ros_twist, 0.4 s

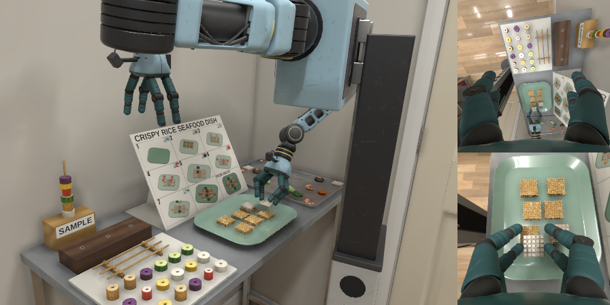R 193 -163 69, 14 55 -83, 97 -25 0, 32, tips 19 -25 131, 19 24 131, -19 25 131, -19 -25 131. L 340 240 391, 0 0 -100, 93 -36 0, 112, tips 19 66 131, 19 -66 131, -19 -66 131, -19 66 131. Base. Camera -134 899 560, 38 -87 -30, -91 -41 4

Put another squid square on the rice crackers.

right_twist: {linear: {x: -0.004, y: 0.028, z: -0.012}, angular: {x: 0.00, y: 0.00, z: 0.00}}
right_gripper: {position: 0.033}
right_thumb: {thumb_x: 0.000, thumb_y: 0.000, thumb_z: 0.000}
right_index: {index_x: 0.000, index_y: 0.000, index_z: 0.000}
right_middle: {middle_x: 0.000, middle_y: -0.002, middle_z: -0.001}
right_ring: {ring_x: 0.000, ring_y: 0.000, ring_z: 0.000}
left_twist: {linear: {x: 0.001, y: 0.001, z: -0.001}, angular: {x: 0.00, y: 0.00, z: 0.00}}
left_gripper: {position: 0.112}
left_thumb: {thumb_x: 0.000, thumb_y: 0.000, thumb_z: 0.000}
left_index: {index_x: 0.000, index_y: 0.000, index_z: 0.000}
left_middle: {middle_x: 0.000, middle_y: 0.000, middle_z: 0.000}
left_ring: {ring_x: 0.000, ring_y: 0.000, ring_z: 0.000}
cmd_vel: {linear: {x: 0.000, y: 0.000}, angular: {z: 0.000}}
